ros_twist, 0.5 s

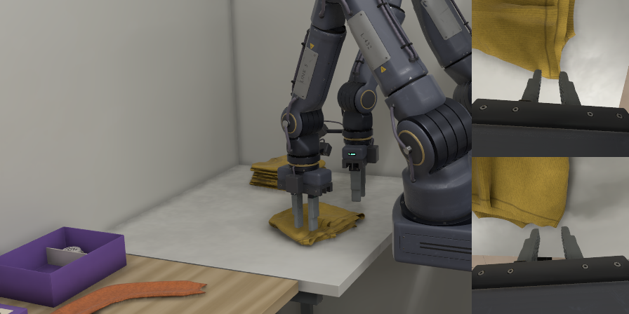R 306 -53 844, 0 1 -100, 13 -99 -1, 33. L 354 136 827, 0 0 -100, -97 22 0, 27. Base. Camera -308 1589 1362, 48 -85 -23, -87 -48 -5

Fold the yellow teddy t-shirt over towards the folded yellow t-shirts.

right_twist: {linear: {x: 0.000, y: 0.000, z: -0.001}, angular: {x: 0.00, y: 0.00, z: 1.89}}
right_gripper: {position: 0.033}
left_twist: {linear: {x: 0.001, y: 0.002, z: -0.019}, angular: {x: 0.00, y: 0.00, z: 0.00}}
left_gripper: {position: 0.027}
cmd_vel: {linear: {x: 0.000, y: 0.000}, angular: {z: 0.000}}
